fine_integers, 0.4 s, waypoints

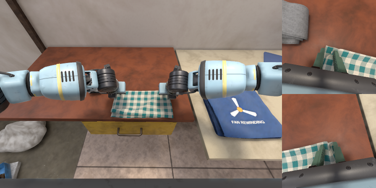R 601 -138 843, 50 -1 -87, -1 -100 1, 25. L 601 126 848, 49 1 -87, 1 -100 -1, 25. Base. Head 0 50. Camera 176 0 1341, 64 0 -77, 0 -100 0
60054,-13787,84265,30261,-66,8050,2453,60074,12583,84837,-30264,-54,-7925,2451,0,0,0,-6,8726

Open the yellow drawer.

60064,-14630,84243,30261,-66,8050,3553,60147,13552,84823,-30285,78,-7932,3551,2,6,1,-7,8726
